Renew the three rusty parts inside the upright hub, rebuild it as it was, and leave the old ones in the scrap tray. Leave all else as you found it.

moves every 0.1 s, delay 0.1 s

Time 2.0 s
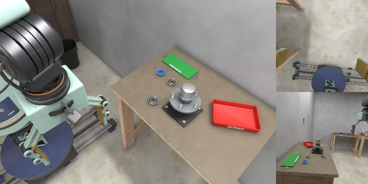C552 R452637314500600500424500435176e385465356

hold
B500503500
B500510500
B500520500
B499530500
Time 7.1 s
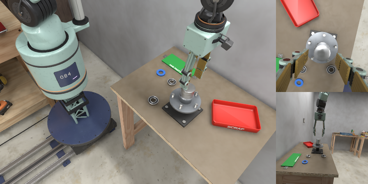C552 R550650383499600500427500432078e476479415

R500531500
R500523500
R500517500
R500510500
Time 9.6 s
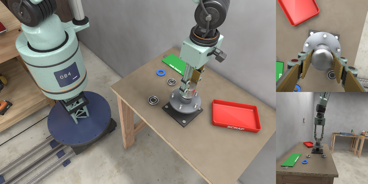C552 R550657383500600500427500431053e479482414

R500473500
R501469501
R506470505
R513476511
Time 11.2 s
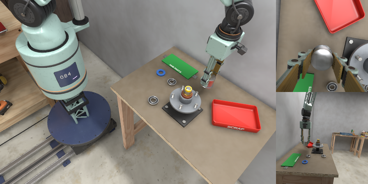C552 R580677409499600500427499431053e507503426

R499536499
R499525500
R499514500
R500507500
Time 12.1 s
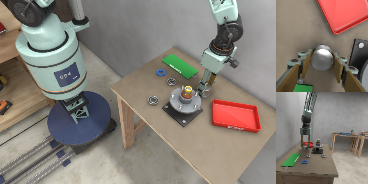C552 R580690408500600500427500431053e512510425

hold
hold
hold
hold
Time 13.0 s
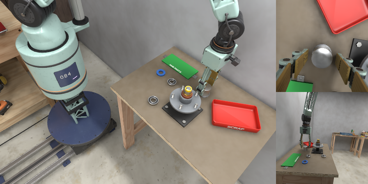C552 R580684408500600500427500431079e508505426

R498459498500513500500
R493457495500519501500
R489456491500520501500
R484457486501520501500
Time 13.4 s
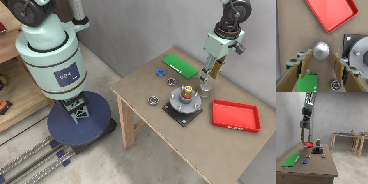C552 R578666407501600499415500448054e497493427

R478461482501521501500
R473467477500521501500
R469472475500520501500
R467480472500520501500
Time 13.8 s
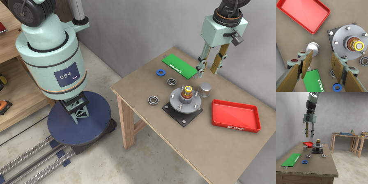C552 R568649398501600500403501477055e483482423

R465489470500520502500
R467499472500520502500
R472510477500521502500
R481517484500521502500
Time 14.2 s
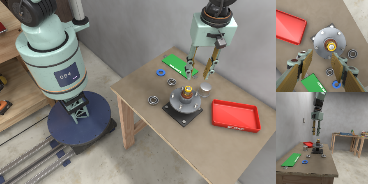C552 R553645386501600500400501508055e475478417

R491516492499520501500
R497511498499515501500
R499505500499507501500
hold
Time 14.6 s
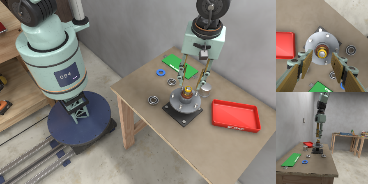C552 R550651383500600500406500533055e477480415

hold
hold
R500505500500500500492
R500510501
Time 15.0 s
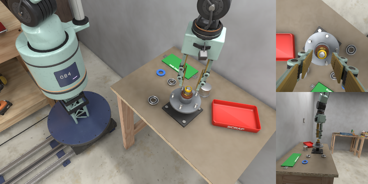C552 R550651383500600500406500534055e477480415

R501512500
R500510500
R499507500
R500505500
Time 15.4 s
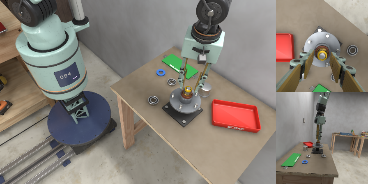C552 R550656383500600500406500534046e480482414

R500502500
hold
R500500500500500500460
R500500500500500500460
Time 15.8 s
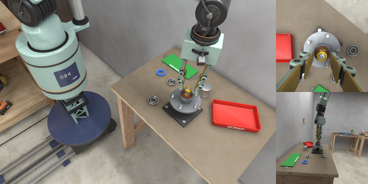C552 R550657383500600500406500534047e480482414

R500500500500500500460
R500500500500500500461
hold
hold
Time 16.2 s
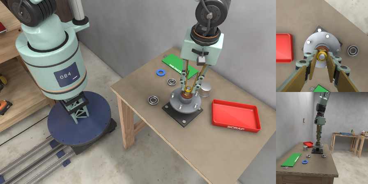C552 R550657383500600500406500534027e480482414

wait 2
R500497500
R500494500
R500489500
R500484500
R500485500
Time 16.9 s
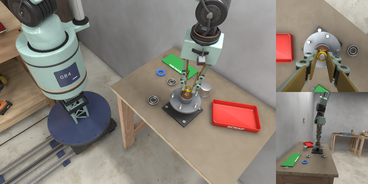C552 R550654383500600500406500534027e478480415

R501488499
R505485493
R512484485
R522493472
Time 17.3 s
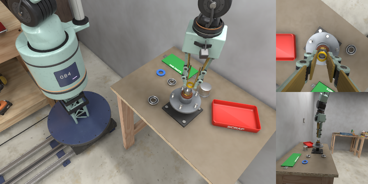C552 R551647381500600500406501534027e476479414

R531504461
R534513456
R534518456
R533521458
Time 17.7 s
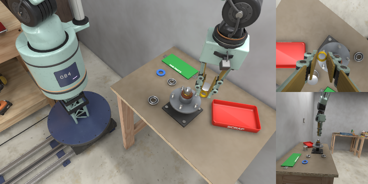C552 R564649365498600502406498534027e486491403

R533524458
R532526459
R531528460
R530532462
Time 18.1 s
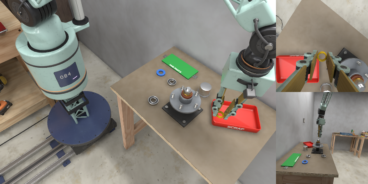C552 R578659347498600502406498534027e497509391

R528535464
R524539470
R518542477
R510545487
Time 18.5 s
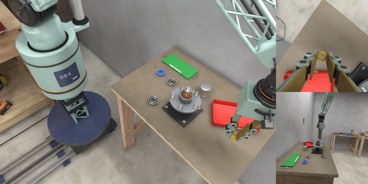C552 R589674333498600502406498534027e507528382

R503545496
R500537500
R500526501
R500515501
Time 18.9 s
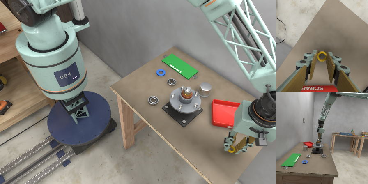C552 R591692331500600500406499534027e511537379

R500508500
hold
hold
hold
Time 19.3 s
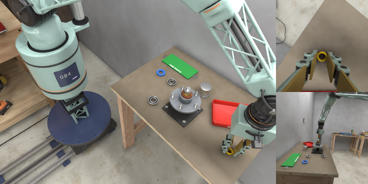C552 R591694331500600500406500534027e511538379

hold
R499501500
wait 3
R500502500500500500517
hold
hold
R500501500
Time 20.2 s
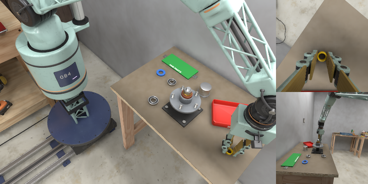C552 R591695331500600500406500534036e511538379

hold
hold
R500495500
R500485500
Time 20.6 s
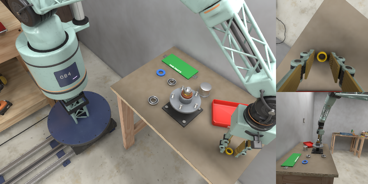C552 R591695331500600500406500534044e511537379

R500472500
R500461500
R497456504500502500510
R491458512500505501500
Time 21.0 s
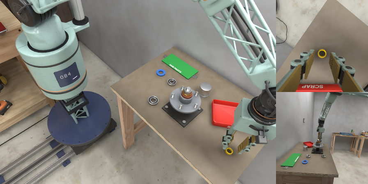C552 R591681331501600500406501534044e506527382

R483462521501507501500
R478466528501508501500
R474469532501508501500
R473473536501508501500
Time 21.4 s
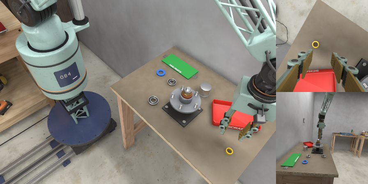C552 R583665341501600499410502544054e498509391

R472475537501508502500
R471477537501508502500
R471479538502508502500
R470481539502508502500
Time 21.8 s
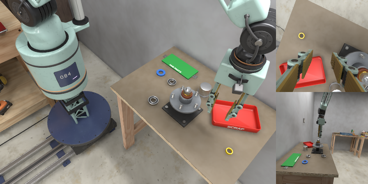C552 R570654357502600499416502555054e487493402

R470484539502508502500
R469487540502509502500
R470493539502508502500
R474500535501508502500
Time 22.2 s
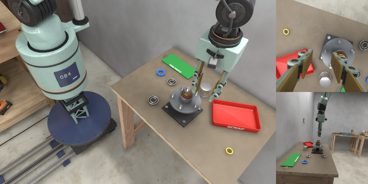C552 R557648374502600499424502565054e477481412

R480507525502508502500
R489511514502508502500
R496511505502506502500
R499506502501503502500
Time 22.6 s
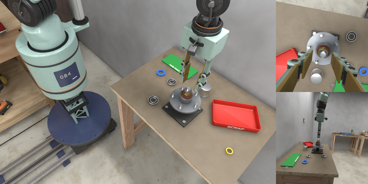C552 R550651383501600499432501574054e476479415

hold
R500500500
hold
hold
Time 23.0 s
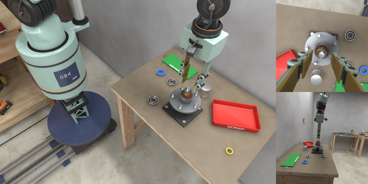C552 R550651383500600500434500575054e477480415

hold
R501499500
hold
hold
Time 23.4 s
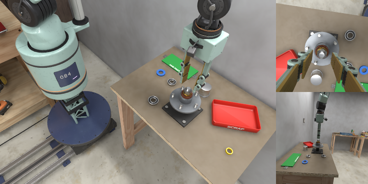C552 R550651383500600500433500575054e477480415

hold
R500505500500500500492
R500511500
R500519500
R500522500
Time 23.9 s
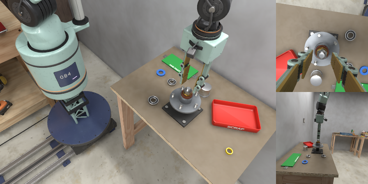C552 R550654383500600500433500575046e479482414

R500517500
R500508500
hold
R499500500500500499460
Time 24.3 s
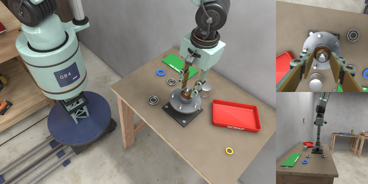C552 R550660383500600500433500575046e482484413

R500500500500500500460
R500499500500500500460
R501500500500500500460
R499500500500500500470
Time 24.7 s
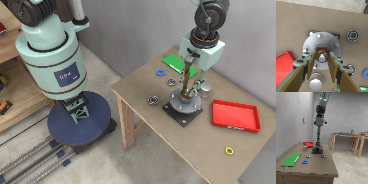C552 R550660383500600500433500575029e482484413

hold
hold
hold
R500500500500484500500
R500500500500467500500
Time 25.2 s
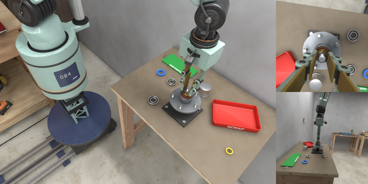C552 R550660383500600500431500573029e482484413

R500500500500460500500
R500499500500459500500
R500499500500460500500
R500499500500461500500
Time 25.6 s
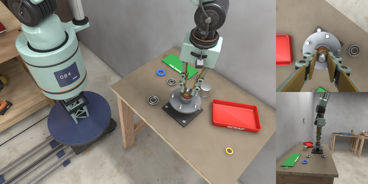C552 R550660383500600500402500521029e482484413

R500499500500461500500
R500499500500460500500
R500499500500460500500
R500499500500461500500
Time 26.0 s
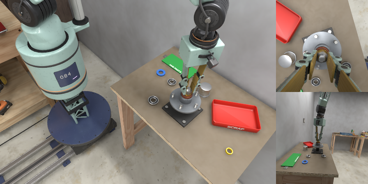C552 R550660383500600500408500462029e482484413

R500499500500461500500
R500499500500461500500
R500498500500460500500
R500498500500460500500
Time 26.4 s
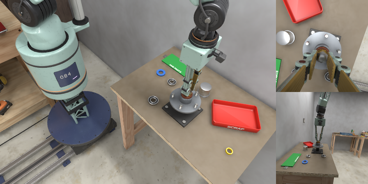C552 R550660383500600500446500416029e481484413

R501498500500461500500
R501498500500461500500
R501498500500461500500
R501498500500461500500
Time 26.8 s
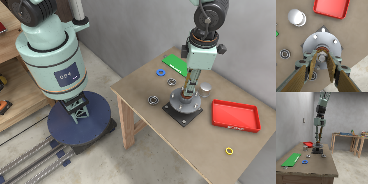C552 R550660383500600500503500400029e482484413

R501498500500461500500
R501498500500460500500
R500498500500460500500
R500497501500461500500
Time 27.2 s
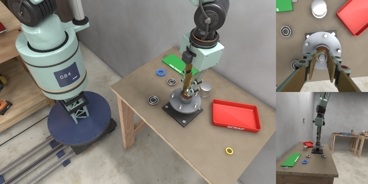C552 R550660383500600500560500420029e482484413

R500497501500461500500
R500497501500461500500
R500497501500460500500
R500497501500460500500
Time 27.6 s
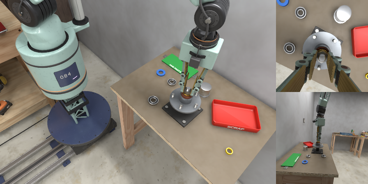C552 R550660383500600500595500467029e482484413

R500497501500461500500
R500497501500461500500
R500497501500461500500
R500497501500461500500
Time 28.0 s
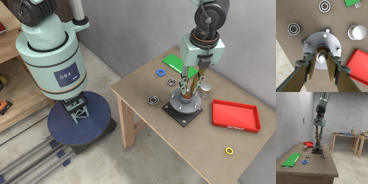C552 R550660383500600500596500527029e482484413

R500496501500460500500
R500496501500460500500
R500496501500471500500
hold
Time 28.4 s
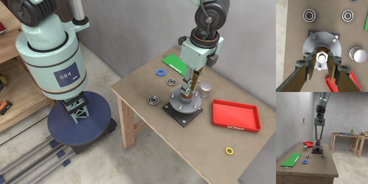C552 R550660383500600500565500576029e482484413

R500496501500498500500
hold
R499496501500500500512
hold
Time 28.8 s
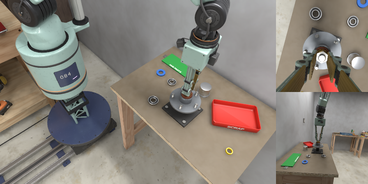C552 R550660383500600500560500580029e482484413

hold
R500500500
hold
R500500500500511500500
